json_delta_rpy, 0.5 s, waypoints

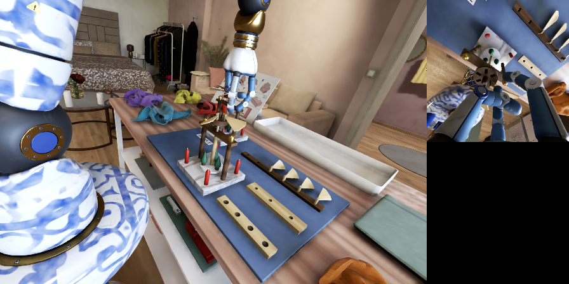R 489 75 250, -2 -1 -100, 18 -98 1, 28, tips 0 28 102, 16 9 147, -17 10 147. Base. Camera 129 -324 408, 54 70 -47, 82 -55 14

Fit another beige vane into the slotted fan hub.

{"arm": {"position": {"x": 95.6, "y": -19.5, "z": -55.7}, "rotation": {"roll": 1.0, "pitch": -0.8, "yaw": 35.1}, "thumb": {"thumb_x": 0.0, "thumb_y": 0.2, "thumb_z": -0.5}, "index": {"index_x": -0.2, "index_y": 0.0, "index_z": 0.0}, "middle": {"middle_x": -0.9, "middle_y": 0.3, "middle_z": -0.1}}, "base": {"forward": -0.1, "left": 0.0, "turn_left": 0.0}}
